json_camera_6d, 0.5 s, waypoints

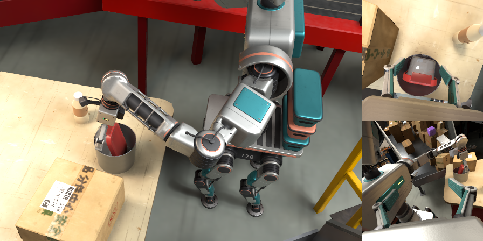R 35 -510 1623, 24 89 -38, -97 20 -12, 144. L -273 46 1488, -28 58 76, 15 -76 63, 108. Camera 2142, 8 -63 -77
{"right": {"position": [0.035, -0.510, 1.623], "rotation": [0.029, -0.402, -0.915, -0.971, 0.204, -0.121], "gripper": 0.144}, "left": {"position": [-0.273, 0.046, 1.488], "rotation": [-0.949, -0.289, -0.122, 0.150, -0.758, 0.635], "gripper": 0.108}}

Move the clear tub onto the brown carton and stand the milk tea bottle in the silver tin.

{"right": {"position": [0.035, -0.510, 1.623], "rotation": [0.029, -0.403, -0.915, -0.971, 0.205, -0.121], "gripper": 0.144}, "left": {"position": [-0.275, 0.048, 1.492], "rotation": [-0.948, -0.291, -0.124, 0.150, -0.759, 0.633], "gripper": 0.108}}
